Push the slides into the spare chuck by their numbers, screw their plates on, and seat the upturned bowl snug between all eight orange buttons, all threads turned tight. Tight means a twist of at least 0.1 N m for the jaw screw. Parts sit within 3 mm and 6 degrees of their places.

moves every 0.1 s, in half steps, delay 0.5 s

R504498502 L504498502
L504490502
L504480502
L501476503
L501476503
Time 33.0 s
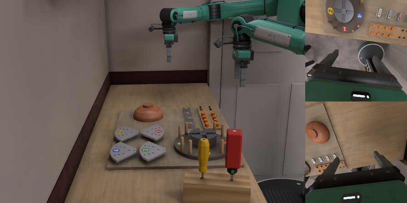C519 R522601711501600500505500600110e585548779 L583598590500600500503500600110e656559533

L503484503
L504492502
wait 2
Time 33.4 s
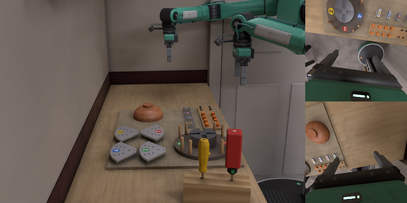C519 R522601711501600500505499600110e585548779 L584595590500600500504500600110e655559533

hold
hold
hold
L505496504
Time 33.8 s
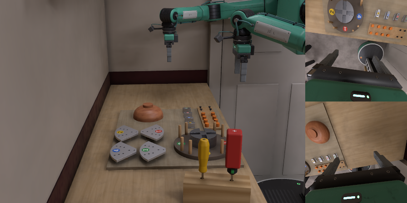C519 R522601711501600500505499600110e585548779 L584593590500600500504500600110e655559533

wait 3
B501503500
B503509501
B506518503
B508528505
B511537506
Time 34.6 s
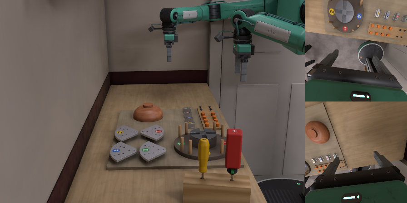C519 R522601711501600500505499600110e585548779 L584593590500600500504500600110e655558533

R501498494 B514544507
B516550508
B517555508
B518560509
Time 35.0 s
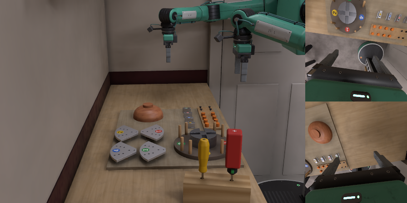C519 R520601706501600500504500600110e583548775 L583592585500600500503500600110e654558529

B518563510
B519564510
B519564510
B519563510
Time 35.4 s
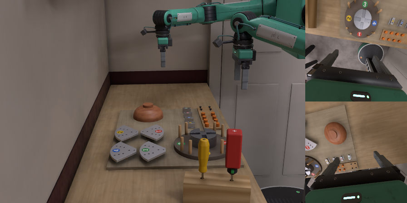C519 R513601684501600500502500600110e575548754 L578593565500600500501500600110e651559509

B518560510
B517556509
B516551508
B514545507
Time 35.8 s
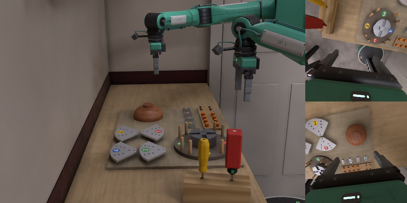C519 R504601652501600501499499600110e564548723 L573593534500600500498500600110e647558481

B511537506
B509529505
B506520503
B503511502
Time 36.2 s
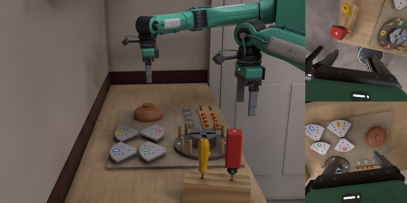C519 R495601616501600501496499600110e554548693 L568593501500600500495500600110e644558453

hold
hold
hold
hold
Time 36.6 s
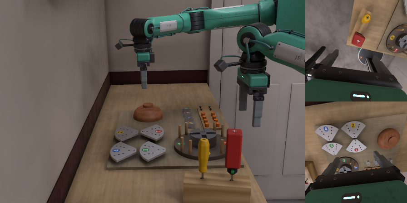C519 R491601597501600501494499600110e548548674 L566593483500600501493499600110e642559435

hold
hold
hold
hold
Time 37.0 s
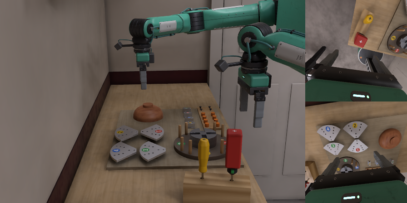C519 R491601596501600501494500600110e547548670 L566592482500600500493500600110e642559432

hold
hold
R502500501
R502504501e499508493 Le492512502
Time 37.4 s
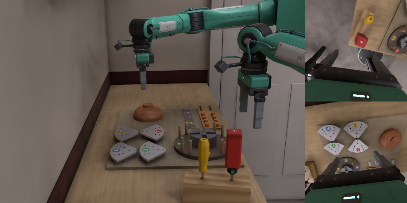C519 R491601595501600501494499600110e547548670 L566593481500600500493500600110e643558432

R504512502e498514495 L504496502e490520501
R503518504e500522496 Le486528504
R503522504e500528496 Le486532504
R503528504e498532495 Le485534503
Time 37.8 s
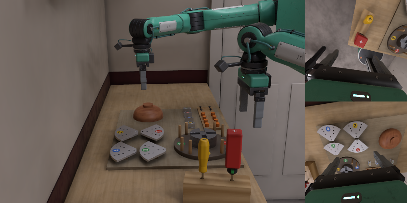C519 R491601596501600501494500600110e547548670 L566593482500600500493500600110e643558432

R504534502e498536495 Le482540504
R502536501e499538493 Le479544505
R502538501e499540493 Le477544504
R503538504e498542495 Le477544505
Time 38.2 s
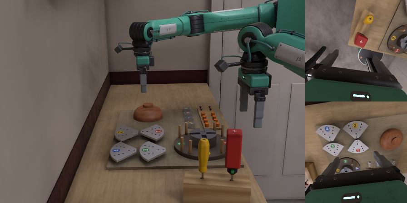C519 R491604596501600501494500600110e547551670 L566592482500600500493500600110e642561432

R503534504e500540496 Le477542505
R503532504e498536495 L502498501e480528503
R504528502e498532495 Le487514499
R502522501e498526495 Le489508499
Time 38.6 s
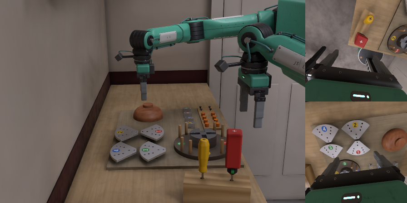C519 R491612595501600501494499600110e547559670 L566592482500600500493500600110e639569433

R502516501e499520493
R503510504 L503500504
hold
hold
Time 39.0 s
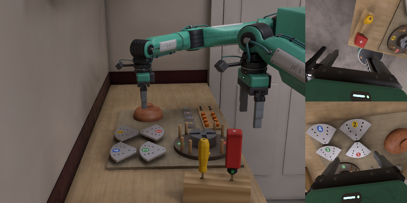C519 R491621596501600501494499600110e547567670 L566592482500600500493500600110e636576433

R502498501
hold
hold
E497500
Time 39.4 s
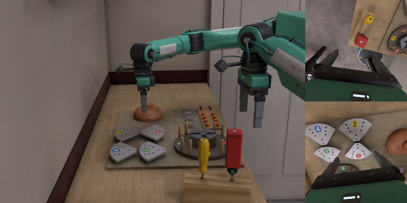C519 R491624596501600501494499600110e547571670 L566592482500600500493500600110e635577433

E479502
E449504
E418506
E400508
E402508
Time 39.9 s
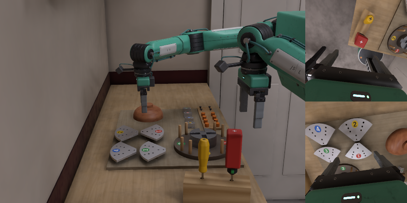C519 R491624596501600501494499600110e547571670 L566593482500600500493500600110e635577433

E425506
hold
hold
hold
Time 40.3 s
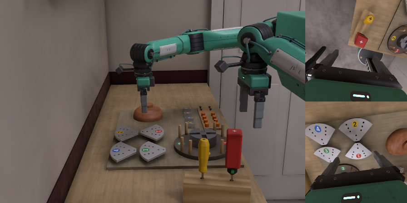C519 R491624596501600501494499600110e547571670 L566593482500600500493500600110e635577433

hold
hold
hold
hold
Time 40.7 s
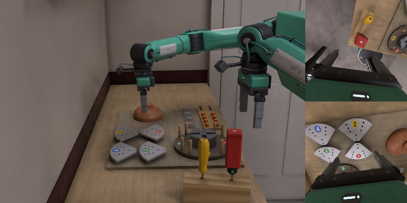C519 R491624596501600501494499600110e547571670 L566593482500600500493500600110e635577433

R508486508500500500460
R515478515500500500460
R532486536500502500460
R553502559500502500460
R570518578498502500478
R581530590498504500500
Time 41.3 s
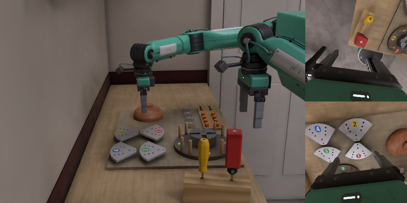C519 R491624596501600501494499600110e547571670 L566593482500600500493500600110e635577433

R583534594500504500500
R585536592
R585538590500504500500 L502498500
R585540592
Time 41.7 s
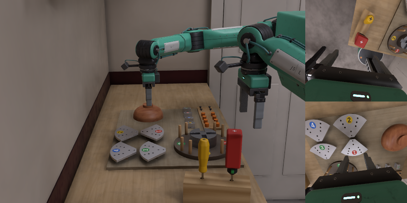C519 R498622603501600501495499600038e549571680 L566593482500600501493499600110e635577433

R581540592500504498500
R577540586
R566540571500502500500
R553538555500502500500
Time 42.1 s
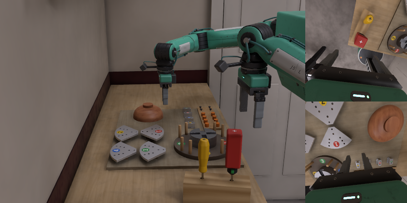C519 R516629622500600500497500600036e560576704 L566593482500600501493499600110e635577433

R532532534
R515528515
R504518506
R502508502
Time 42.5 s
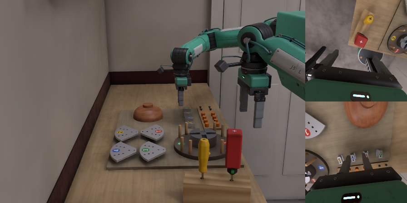C519 R533638642500600500500500600036e576578724 L566592482500600501493499600110e635577433

R502502500
hold
R502498502
hold
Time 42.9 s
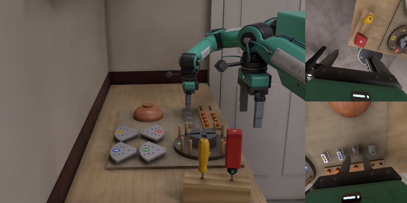C519 R541645650500600500501500600036e585580731 L566592482500600500493500600110e635577433

hold
hold
hold
R504498502
hold
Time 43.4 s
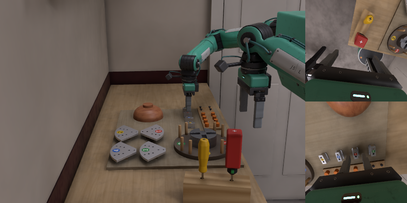C519 R541647650500600500501500600036e585581731 L566592482500600500493500600110e635577433

R502498500
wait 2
R502512500
R504526498
R504528498
R502522500
hold
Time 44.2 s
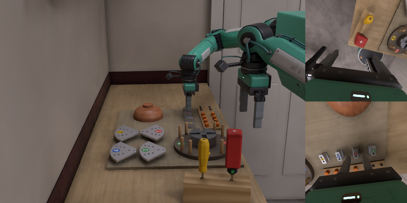C519 R541647650500600500501500600036e585580731 L566592482500600500493500600110e635577433

R502502500
hold
hold
R500498502500500500464
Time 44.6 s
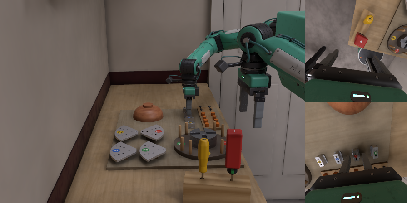C519 R541652650500600500501500600036e585582731 L566592482500600500493500600110e635577433

hold
hold
hold
hold
hold
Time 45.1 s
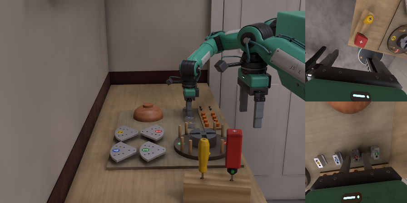C519 R541653650500600500501500600036e585583731 L566592482500600500493500600110e635577433

R502478500
R504454496
R511426475
R519410451
R530420418e444482457
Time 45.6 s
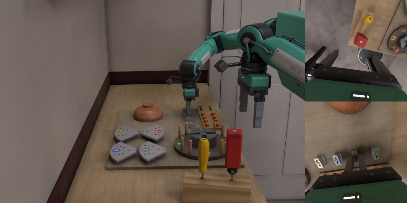C519 R541653650500600500501500600016e585583731 L566592482500600500493500600110e635577433

R541440394e426490432
R544460378e419504412
R545472373e421510398
R547482371e424508386
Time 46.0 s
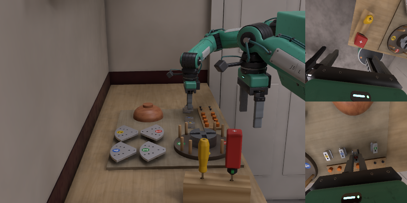C519 R542641646500600500501500600016e583580730 L566592482500600500493500600110e635577433

R547486371e432508377
R547490373 Le498496500
R547496373
R544508378
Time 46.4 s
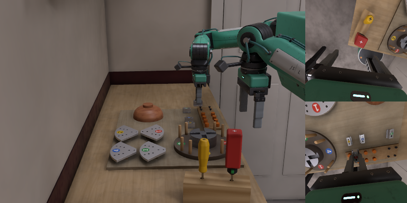C519 R551629622500600500501500600016e568578716 L566593482500600500493500600110e635577433

R540522388
R530544420
R518558457
R507550486
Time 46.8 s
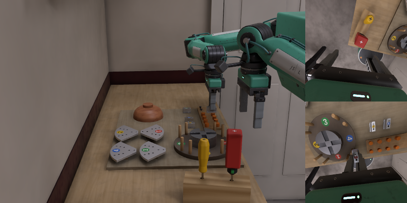C519 R561627593500600501501499600016e553580688 L566593482500600500493500600110e635577433

R502534500
R500518504498500500500
R502508504
hold
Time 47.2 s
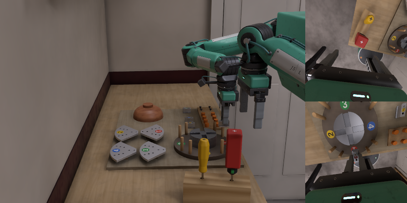C519 R568634571500600501501499600016e548584662 L566593481500600501493499600110e635577433

hold
hold
hold
hold
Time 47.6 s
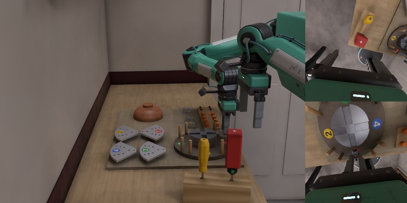C519 R568641570500600500501500600016e549589661 L566593482500600500493500600110e635577433

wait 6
R492496502
R482496503
R480498501
R486498501
R494496500
R500496502
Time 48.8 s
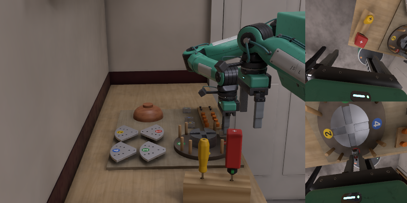C519 R568641570500600500500500600016e550589661 L566593482500600500493500600110e635577433

hold
R502498502500500500500
R500498502
R488498503
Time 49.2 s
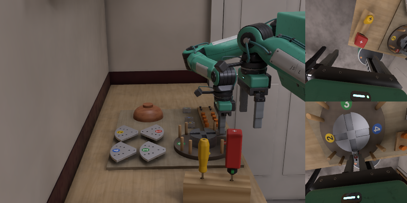C519 R564641570500600500501500600016e549588662 L566593482500600500493500600110e635577433

R476496503
R472496501
R472498501
R480496503
R488496503
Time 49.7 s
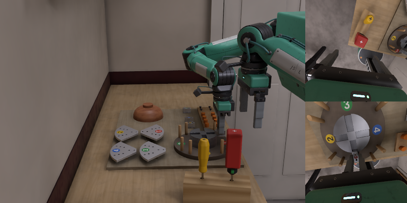C519 R564641570500600500500500600016e549588662 L566593482500600500493500600110e635577433

R494496502
hold
hold
R500498502500500500516
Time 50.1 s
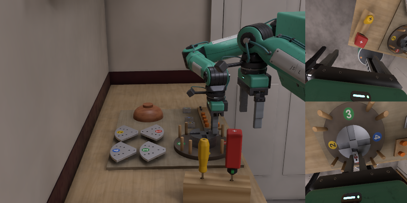C519 R557641570500600500501500600016e549587662 L566593482500600500493500600110e635577433

hold
R502498502
hold
hold
hold
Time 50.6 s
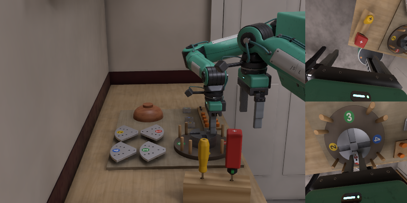C519 R556641570500600500501500600016e549587663 L566593482500600500493500600110e635577433

R502478502500500500504
R502458506
R495454524
R489462549e502486544
R478476581e510492578
R470492608
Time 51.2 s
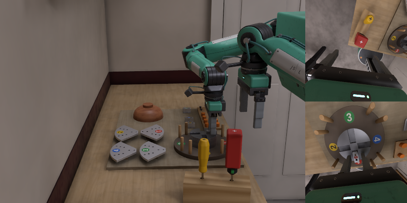C519 R556641570500600500501500600032e549587663 L566593482500600500493500600110e635577433

R466502618
R466508620
R468518616
R469526606500500502500
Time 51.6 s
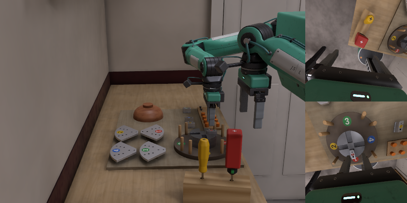C519 R554632575500600500501500600036e549582668 L566593482500600501493499600110e635577433

R476540581
R487550555
R493544526
R498532508
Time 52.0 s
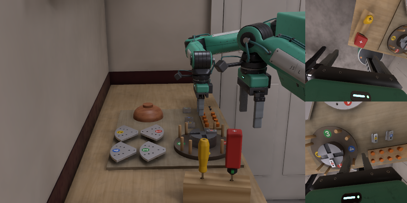C519 R548632597500600500501500600036e555581692 L566592482500600500493500600110e635577433

R500518502
R502508500
hold
R502500502
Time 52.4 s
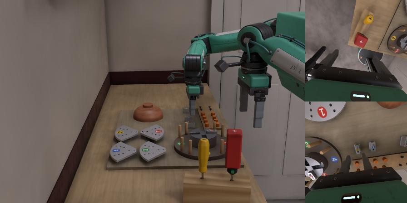C519 R542640617500600500500500600036e564583708 L566592482500600500493500600110e635577433

hold
hold
hold
hold
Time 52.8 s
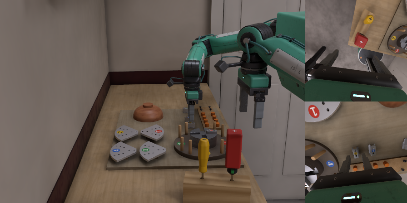C519 R541646619500600500500500600036e565585709 L566593482500600500493500600110e635577433

hold
R502512500
R502526500
R502530500
R502524502
R502512504
hold
R502500502
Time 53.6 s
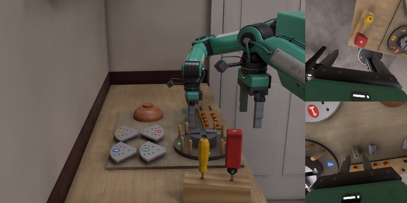C519 R541647619500600500501500600036e565586709 L566593482500600500493500600110e635577433

hold
hold
hold
R502498502500500500464
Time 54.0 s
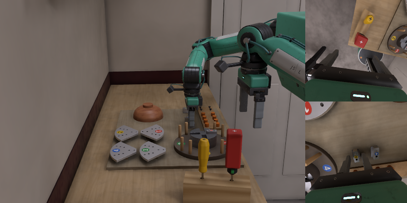C519 R541653619500600500500500600036e565588708 L566593482500600500493500600110e635577433

hold
hold
hold
hold
hold
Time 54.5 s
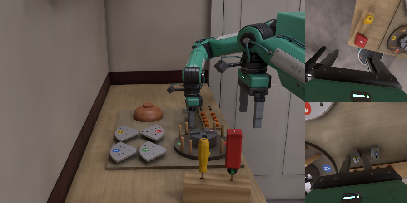C519 R541653619500600500500500600036e565588708 L566593482500600500493500600110e635577433

R500480500500502500500
R502458498500508500500
R504432492500524500500
R505412480498542500500
R507408450498556500500
